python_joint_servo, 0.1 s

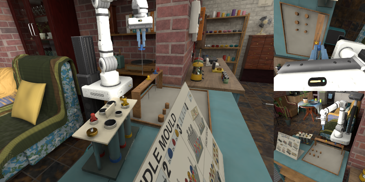R joints 27 -4 105 1 79 47, 401 -170 366, 1 1 -100, -96 -28 -1, 12. Torso joints 502. Base. Camera 667 -841 416, -38 84 -39, 92 40 -5
arm.servo_j([0.470, -0.067, 1.832, 0.013, 1.377, 0.820])
arm.gripper.move(0.012)
torso.move(0.502)
base.move(0.000, 0.000, 0.000)

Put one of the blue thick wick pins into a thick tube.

arm.servo_j([0.599, -0.007, 1.771, 0.004, 1.378, 0.675])
arm.gripper.move(0.000)
